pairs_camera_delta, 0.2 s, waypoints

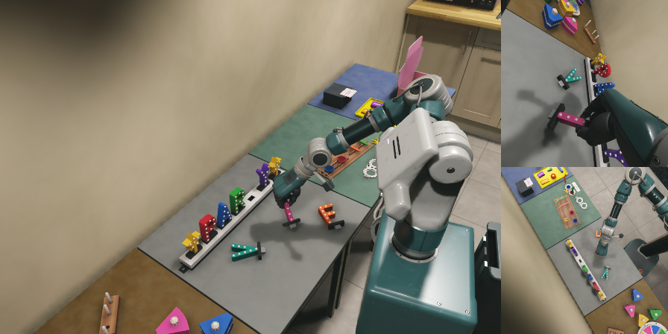R 114 121 1296, 2 63 78, -94 28 -20, 3, tips 15 32 124, 16 57 126, 6 45 63, -10 42 56, -22 42 51. Base. Camera 1045, -4 -76 -64

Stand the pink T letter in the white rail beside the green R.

position x=-16 y=-17 z=+7 rotation rx=+7.3 ry=-5.9 rz=+3.4 grip=-3 thumb thumb_x=+1 thumb_y=+12 thumb_z=-4 index index_x=+2 index_y=-11 index_z=-4 middle middle_x=+0 middle_y=-1 middle_z=+0 ring ring_x=+0 ring_y=+0 ring_z=+0 little little_x=+1 little_y=-1 little_z=+0
